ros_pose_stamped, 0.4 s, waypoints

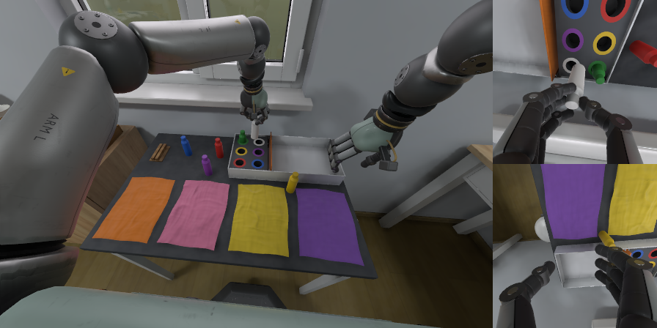R 468 -248 231, 17 0 -98, 1 100 0, 62, tips 0 -41 145, 23 39 146, 0 39 146, -23 39 146. L 720 21 191, 34 -6 -94, 1 100 -7, 15, tips 0 14 143, 23 -7 144, 0 -19 147, -23 -7 144. Base. Head 5 48. Camera 134 5 571, 66 6 -75, 9 -100 0
right_pose: {position: {x: 0.4676, y: -0.2483, z: 0.2307}, orientation: {x: 0.003, y: 0.996, z: 0.001, w: 0.087}}
right_gripper: {position: 0.0624}
right_thumb: {thumb_x: 0.0000, thumb_y: -0.0406, thumb_z: 0.1447}
right_index: {index_x: 0.0230, index_y: 0.0395, index_z: 0.1464}
right_middle: {middle_x: 0.0000, middle_y: 0.0395, middle_z: 0.1464}
right_ring: {ring_x: -0.0230, ring_y: 0.0395, ring_z: 0.1464}
left_pose: {position: {x: 0.7204, y: 0.0206, z: 0.1907}, orientation: {x: -0.003, y: 0.984, z: -0.033, w: 0.173}}
left_gripper: {position: 0.0152}
left_thumb: {thumb_x: 0.0000, thumb_y: 0.0135, thumb_z: 0.1433}
left_index: {index_x: 0.0230, index_y: -0.0072, index_z: 0.1442}
left_middle: {middle_x: 0.0000, middle_y: -0.0193, middle_z: 0.1469}
left_ring: {ring_x: -0.0230, ring_y: -0.0074, ring_z: 0.1438}
base: {forward: 0.0000, left: 0.0000, turn_left: 0.000}
head: {pan: 0.086, tilt: 0.838}

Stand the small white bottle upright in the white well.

right_pose: {position: {x: 0.4675, y: -0.2480, z: 0.2309}, orientation: {x: 0.003, y: 0.996, z: 0.000, w: 0.087}}
right_gripper: {position: 0.0630}
right_thumb: {thumb_x: 0.0000, thumb_y: -0.0410, thumb_z: 0.1446}
right_index: {index_x: 0.0230, index_y: 0.0398, index_z: 0.1464}
right_middle: {middle_x: 0.0000, middle_y: 0.0398, middle_z: 0.1464}
right_ring: {ring_x: -0.0230, ring_y: 0.0398, ring_z: 0.1464}
left_pose: {position: {x: 0.7342, y: 0.0021, z: 0.1716}, orientation: {x: -0.003, y: 0.984, z: -0.034, w: 0.175}}
left_gripper: {position: 0.0004}
left_thumb: {thumb_x: 0.0000, thumb_y: 0.0055, thumb_z: 0.1413}
left_index: {index_x: 0.0230, index_y: -0.0066, index_z: 0.1442}
left_middle: {middle_x: 0.0000, middle_y: -0.0030, middle_z: 0.1410}
left_ring: {ring_x: -0.0230, ring_y: -0.0076, ring_z: 0.1435}
